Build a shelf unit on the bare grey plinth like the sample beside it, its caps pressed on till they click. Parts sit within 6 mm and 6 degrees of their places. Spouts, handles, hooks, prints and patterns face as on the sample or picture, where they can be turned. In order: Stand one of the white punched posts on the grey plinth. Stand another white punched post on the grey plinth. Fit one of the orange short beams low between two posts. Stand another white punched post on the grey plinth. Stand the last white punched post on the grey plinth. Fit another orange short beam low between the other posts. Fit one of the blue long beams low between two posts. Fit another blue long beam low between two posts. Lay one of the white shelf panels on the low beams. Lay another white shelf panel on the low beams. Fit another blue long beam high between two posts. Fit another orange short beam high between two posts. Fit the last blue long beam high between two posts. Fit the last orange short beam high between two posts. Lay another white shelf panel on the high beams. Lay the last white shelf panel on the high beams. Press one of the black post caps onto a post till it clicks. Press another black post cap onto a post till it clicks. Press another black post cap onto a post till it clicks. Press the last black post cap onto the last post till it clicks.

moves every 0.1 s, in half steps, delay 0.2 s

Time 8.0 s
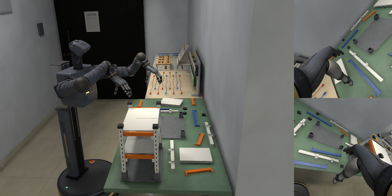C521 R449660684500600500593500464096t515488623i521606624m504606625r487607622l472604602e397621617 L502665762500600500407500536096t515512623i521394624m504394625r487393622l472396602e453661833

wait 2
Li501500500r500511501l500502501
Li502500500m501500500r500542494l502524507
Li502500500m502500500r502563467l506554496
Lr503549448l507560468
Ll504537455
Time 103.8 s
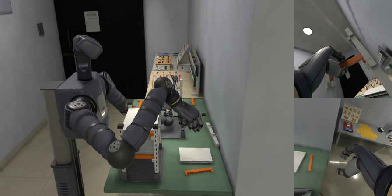C521 R537632500503596528593508464040t515520625i524574625m506575625r490540567l478539559e472623437 L533688720507508599500600492015t514469624i524440626m506439625r490457556l478459551e455678660

hold
hold
L500502500500500498500
L500504500499500496500
L500504500501500496500
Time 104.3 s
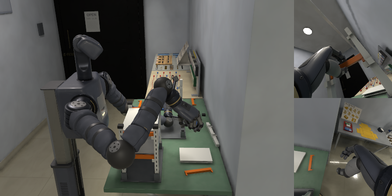C521 R537632500503596528593508464040t515520625i524574625m506575625r490540567l478539559e472623437 L533689720507508599501600492015t514469624i524440626m506439625r490457556l478459551e456679660

L500502500501500496500
hold
hold
L500502500
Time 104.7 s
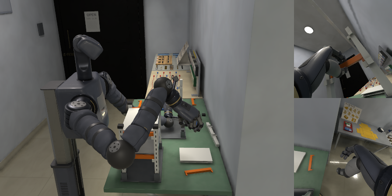C521 R537632500503596528593508464040t515520625i524574625m506575625r490540567l478539559e472623437 L533689720507507599504600493015t514469624i524440626m506439625r490457556l478459551e457679659

L500504500502502500500
L500508500
L500510500502502502500t502484495
L500508500
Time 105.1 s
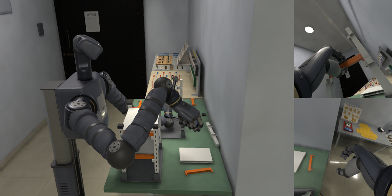C521 R537632500503596528593508464040t515520625i524574625m506575625r490540567l478539559e472623437 L533690720508506599504600494015t514469624i524440626m506439625r490457556l478459551e458679658

L500506500500500500500
L500504500
hold
hold
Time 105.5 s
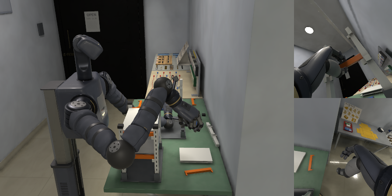C521 R537632500503596528593508464040t515520625i524574625m506575625r490540567l478539559e472623437 L533692720508506599503600494015t514469624i524440626m506439625r490457556l478459551e458679658

Lt502488497i499507498m500506498
Lt501496499i500502499m500502499
Lt500501500i500499500m500499500
Lt500502500i500498500m500498500
Lt500503500i500497500m500497500
Lt500503500i500496500m500496500
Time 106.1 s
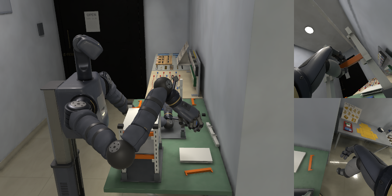C521 R537632500503596528593508464040t515520625i524574625m506575625r490540567l478539559e472623437 L533692719508506599503600494018t514471624i524439626m506438626r490457556l478459551e458679658

Lt500510500i500487500m500489500r500502504l500501504
Li500489500r500501504l500501503
Lt501505500r500502507l501502505
Ll500500503
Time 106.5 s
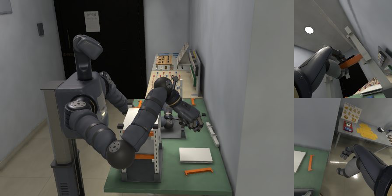C521 R537632500503596528593508464040t515520625i524574625m506575625r490540567l478539559e472623437 L533692720508506599503600494034t514478624i524429626m506430626r490458558l478459553e458679658

Lr500500504l500500503
Lr500500502
Lr500500502l501500502
hold
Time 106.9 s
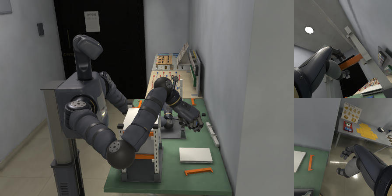C521 R537632500503596528593508464040t515520625i524574625m506575625r490540567l478539559e472623437 L533692720508506599503600494041t515481624i524425626m506426626r490459565l478460558e458679658

Lr500500501
Ll500501501
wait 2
L499500496
L499498492
L494496485l501500500
L487492482
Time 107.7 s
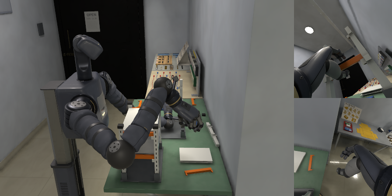C521 R537632500503596528593508464040t515520625i524574625m506575625r490540567l478539559e472623437 L533691718508506599503600494041t515481624i524425626m506426626r490460566l478461559e458679658

L478482479496508503500
L470468478490518504500e417490554
L466458475487526506500
L465450471485530508500
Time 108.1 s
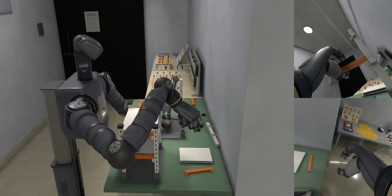C521 R537632500503596528593508464040t515520625i524574625m506575625r490540567l478539559e472623437 L529688714515510598501600490041t515481624i524425626m506426626r490460566l479461559e447679664

L468442467485530508500
L470436462487530508500
L472434462487530510500
L472430464488530512500e447408561
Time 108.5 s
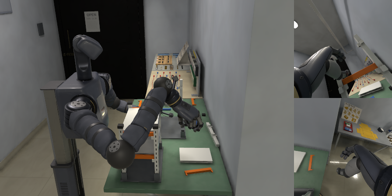C521 R537632500503596528593508464040t515520625i524574625m506575625r490540567l478539559e472623437 L522675706537523590489597479041t515481624i524425626m506426626r490460566l479461559e428669678

L472424464488528512500e457394560
L472422464488524512500e456404543
L476420463490522512500e444438519
L478416463492520511500
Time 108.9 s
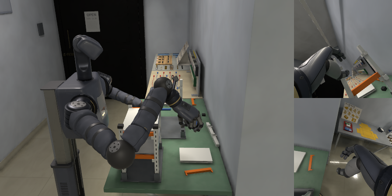C521 R537632500503596528593508464040t515520625i524574625m506575625r490540567l478539559e472623437 L517661699550534579477594474041t515481624i524425626m506426626r490460566l479461559e417648690

L479424469493516509500
L484438476493510507500
L490454485497506505500e476512488
L495470493e484520488
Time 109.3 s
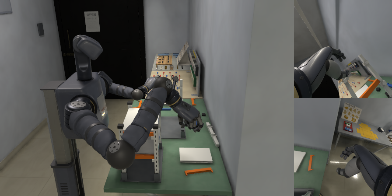C521 R537632500503596528593508464040t515520625i524574625m506575625r490540567l478539559e472623437 L513644691557544570466590472041t515481624i524425626m506426626r490460566l479461559e406643689

L498484498
hold
hold
hold
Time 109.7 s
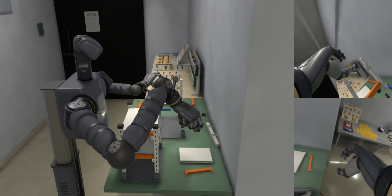C521 R537632500503596528593508464040t515520625i524574625m506575625r490540567l478539559e472623437 L512641690557544570465589472041t515481624i524425626m506426626r490460566l479461559e404646688

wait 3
L500502502
hold
L500500500
hold
hold
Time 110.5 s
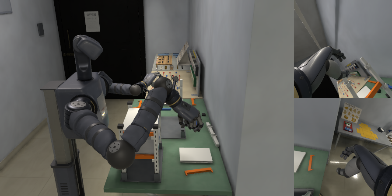C521 R537632500503596528593508464040t515520625i524574625m506575625r490540567l478539559e472623437 L512642691557544570465590472041t515481624i524425626m506426626r490460566l479461559e404646688

R500494500e500492500 L500492500e498494498
R500480500e500478500 L500478500e498480498
R500462500e500464500 L498464500e500464500
R498452500e502456502 L498452500e500460500
R498446500e502454502 L500446500e500458500
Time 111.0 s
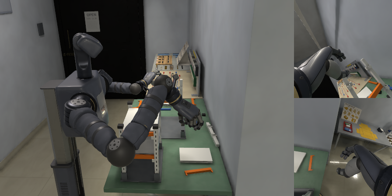C521 R537628500503596528593508464040t515520625i524574625m506575625r490540567l478539559e472619437 L512637691557544570465590472041t515481624i524425626m506426626r490460566l479461559e404642688

R500450500e502454502 L500452500e500456500
R502456500e500456500 L500458500e500456500
R500458500e500458500 L500458500e500458500
R500460498e498458498 L500458500e500458500
